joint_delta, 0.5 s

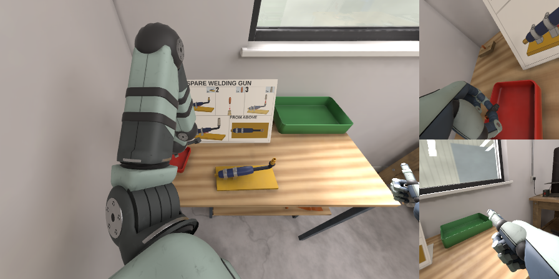R joints 112 45 52 103 -1 6 -9, 596 -63 1072, 9 85 -51, 100 -6 7, 0, tips 55 80 67, 19 34 50, 5 31 48, -10 29 45. L joints 142 34 -27 137 38 28 59, 245 499 903, 1 1 -100, 1 -100 -1, 1, tips 14 -29 91, 16 -46 92, 5 -38 53, -9 -36 47. Torso joints 757. Base. Head 52 49. Camera 102 62 1488, 41 52 -75, 78 -62 0

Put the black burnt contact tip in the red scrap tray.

Rt499500500i500504498m500505497r500502497 L410519547470507532538499t501494498i501507496m500500500r500500500 B500500500 E499500
